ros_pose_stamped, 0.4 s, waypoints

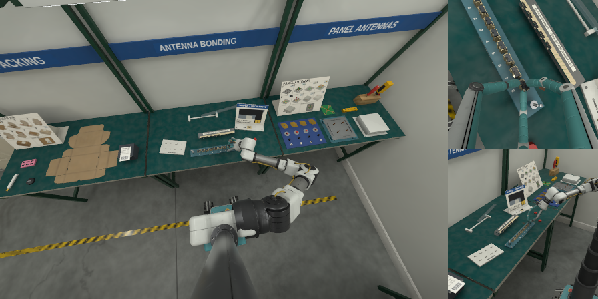R 558 -139 60, 43 33 -84, 57 -82 -3, 15, tips 0 -14 199, 12 7 199, -12 7 199. Base. Camera 38 -18 1160, 41 -6 -91, -16 -99 0
pose: {position: {x: 0.5580, y: -0.1392, z: 0.0605}, orientation: {x: -0.916, y: -0.283, z: -0.266, w: 0.100}}
gripper: {position: 0.0151}
thumb: {thumb_x: 0.0000, thumb_y: -0.0140, thumb_z: 0.1992}
index: {index_x: 0.0116, index_y: 0.0069, index_z: 0.1995}
middle: {middle_x: -0.0124, middle_y: 0.0073, middle_z: 0.1995}
base: {forward: 0.0000, left: 0.0000, turn_left: 0.000}

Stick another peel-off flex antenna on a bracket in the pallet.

pose: {position: {x: 0.5592, y: -0.1395, z: 0.0439}, orientation: {x: -0.918, y: -0.280, z: -0.264, w: 0.095}}
thumb: {thumb_x: 0.0000, thumb_y: -0.0143, thumb_z: 0.1993}
index: {index_x: 0.0117, index_y: 0.0070, index_z: 0.1987}
middle: {middle_x: -0.0121, middle_y: 0.0072, middle_z: 0.1994}
